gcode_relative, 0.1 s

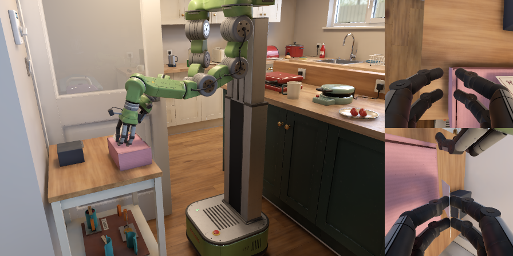R 580 44 987, 76 2 -65, 65 2 76, 0, tips 19 -4 146, 18 8 146, -18 8 146, -18 -4 145. L 631 179 944, 31 -8 -95, 2 -100 9, 16, tips 19 16 147, 18 -16 146, -18 -16 147, -18 16 146. Base. Camera 836 1347 1394, -39 -86 -33, -91 42 -3

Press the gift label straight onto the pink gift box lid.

T2 G91 G1 X0.0 Y0.0 Z0.0 A0.0 B0.0 C0.0 S16.7
